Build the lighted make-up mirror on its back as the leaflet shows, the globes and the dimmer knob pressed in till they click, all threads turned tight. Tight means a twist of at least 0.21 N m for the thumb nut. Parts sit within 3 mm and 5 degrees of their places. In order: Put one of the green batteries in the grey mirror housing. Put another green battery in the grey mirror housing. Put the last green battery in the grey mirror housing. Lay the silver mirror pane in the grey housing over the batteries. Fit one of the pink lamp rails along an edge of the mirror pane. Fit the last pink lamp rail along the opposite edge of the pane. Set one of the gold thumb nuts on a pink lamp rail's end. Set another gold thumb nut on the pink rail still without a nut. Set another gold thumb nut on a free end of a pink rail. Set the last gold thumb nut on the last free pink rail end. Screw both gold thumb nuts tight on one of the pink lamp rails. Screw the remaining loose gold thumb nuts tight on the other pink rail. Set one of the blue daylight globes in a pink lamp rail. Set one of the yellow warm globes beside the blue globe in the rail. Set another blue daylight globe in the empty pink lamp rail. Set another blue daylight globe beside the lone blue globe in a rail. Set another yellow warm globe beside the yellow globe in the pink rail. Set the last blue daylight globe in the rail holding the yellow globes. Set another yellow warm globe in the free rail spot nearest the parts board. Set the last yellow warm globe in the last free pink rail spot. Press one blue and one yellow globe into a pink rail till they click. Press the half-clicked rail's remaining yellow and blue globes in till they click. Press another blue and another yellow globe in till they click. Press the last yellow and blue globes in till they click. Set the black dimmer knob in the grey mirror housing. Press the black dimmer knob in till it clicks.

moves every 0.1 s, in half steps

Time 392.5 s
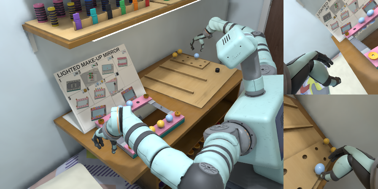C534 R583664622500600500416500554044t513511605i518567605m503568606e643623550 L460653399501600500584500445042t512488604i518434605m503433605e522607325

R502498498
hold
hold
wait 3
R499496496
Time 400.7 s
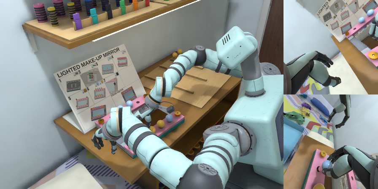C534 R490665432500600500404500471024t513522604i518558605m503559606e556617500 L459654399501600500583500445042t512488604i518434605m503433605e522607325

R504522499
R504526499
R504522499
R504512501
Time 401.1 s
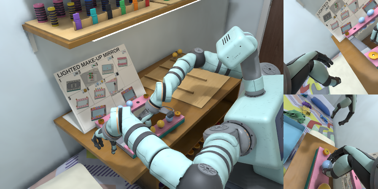C534 R490671432500600500404500471024t513522604i518558605m503559606e556620500 L459654399501600500583499445042t512488604i518434605m503433605e522607325

R504502501
hold
R504498499t499508498
hold
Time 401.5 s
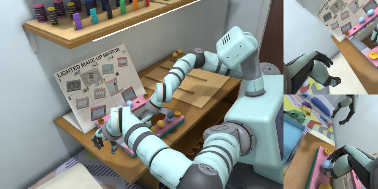C534 R490672432500600500404500471024t513522604i518558605m503559606e556621500 L459654399501600500584500445042t512488604i518434605m503433605e522607325

hold
hold
Rt500504499i500498499m500498499
Rt501500500i500501500m500499500
Rt500499500m500501500
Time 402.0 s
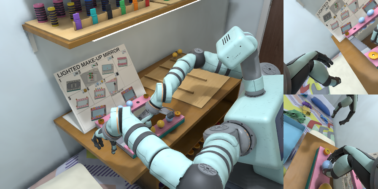C534 R490672432500600500404500471025t512521604i518558605m503559606e556621500 L459654399501600500583499445042t512488604i518434605m503433605e522607325

Rt500498500i500502500m500502500
Rt500498500i500502500m500503500
Rt500497500i500503500m500503500
Rt500493500i500507500m500506500
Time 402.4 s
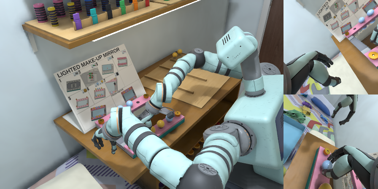C534 R490672432500600500404500471030t512519604i518561605m503562606e556621500 L459654399501600500583500445042t512488604i518434605m503433605e522607325

Ri500506500
Rt500495500
hold
hold
hold
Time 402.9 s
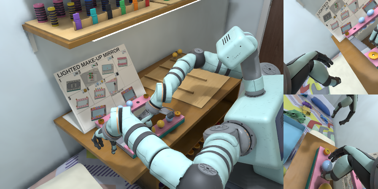C534 R490672432500600500404500471041t512513604i518567605m503567606e556621500 L459654399501600500583499445042t512488604i518434605m503433605e522607325

R502488502
R502472502
R502462500
R504460499
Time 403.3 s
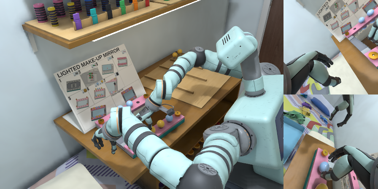C534 R490667432500600500404500471042t512513604i518567605m503567606e556618500 L459654399501600500583499445042t512488604i518434605m503433605e522607325

R504470501
R502484502
hold
hold
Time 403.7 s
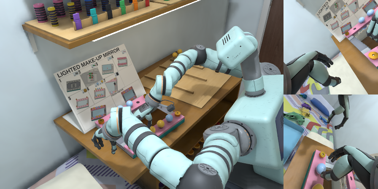C534 R490663432500600500404500471042t512513604i518567605m503567606e557616499 L459654399501600500583499445042t512488604i518434605m503433605e522607325

hold
B504498504
B514492515
B525486526
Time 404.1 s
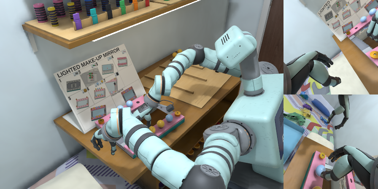C534 R489663431500600500405500469042t512513604i518567605m503567606e554617501 L459653397500600501585500447042t512488604i518434605m503433605e522607326

B529484530
B524488524
B512494511
hold
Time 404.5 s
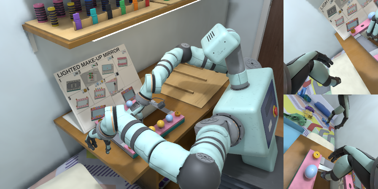C534 R482664435500600499407500463042t512513604i518567605m503567606e543616506 L454654399501600500588499453042t512488604i518434605m503433605e524607330

hold
hold
hold
hold
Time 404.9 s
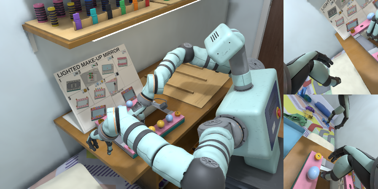C534 R483663434500600500407500463042t512513604i518567605m503567606e543617506 L455654398501600500588499452042t512488604i518434605m503433605e524607329

hold
hold
hold
hold
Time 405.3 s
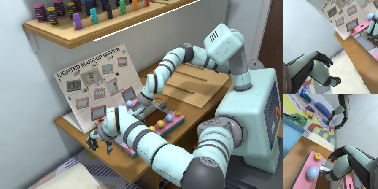C534 R483663433500600500407500463042t512513604i518567605m503567606e543616506 L455654397501600500588500452042t512488604i518434605m503433605e524607330

E498500
E481500
E452500
E419500
